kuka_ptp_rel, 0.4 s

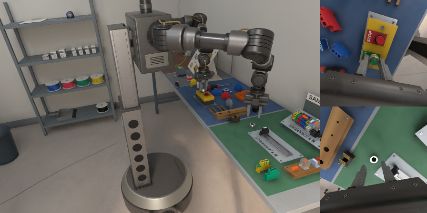R joints 89 45 -122 95 -58 -3 -91, 498 -378 76, 0 0 -100, 76 -64 0, 41. L joints 88 -1 -120 105 -62 -9 105, 397 28 78, 0 0 -100, -100 -2 0, 29. Torso joints 822. Base. Camera -192 -1201 698, 19 86 -48, 96 -26 -8

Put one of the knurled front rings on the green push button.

R: PTP_REL {A1 0.04, A2 -0.09, A3 -0.32, A4 -0.11, A5 0.31, A6 0.08, A7 -0.02}
L: PTP_REL {A1 3.66, A2 -2.54, A3 -5.86, A4 0.57, A5 6.70, A6 1.72, A7 -47.82}
L: GRIP(0.7)
SET_torso({t1 0.8})
